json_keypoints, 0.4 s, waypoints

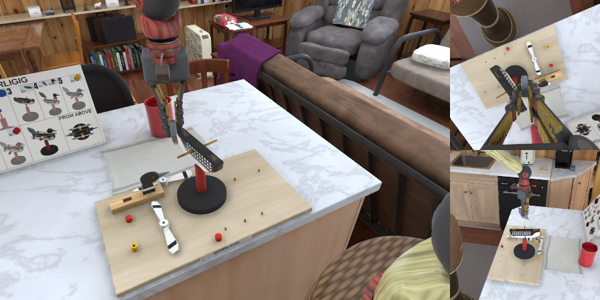R 616 96 300, 1 1 -100, 43 90 1, 11. Base. Camera 31 328 692, 67 -43 -60, -55 -84 -2
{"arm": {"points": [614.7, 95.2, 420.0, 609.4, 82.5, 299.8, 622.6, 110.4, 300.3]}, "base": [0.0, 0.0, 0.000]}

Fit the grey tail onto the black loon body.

{"arm": {"points": [588.5, 54.6, 434.1, 587.8, 44.8, 314.1, 590.5, 65.1, 314.1]}, "base": [-0.1, 0.1, 0.000]}
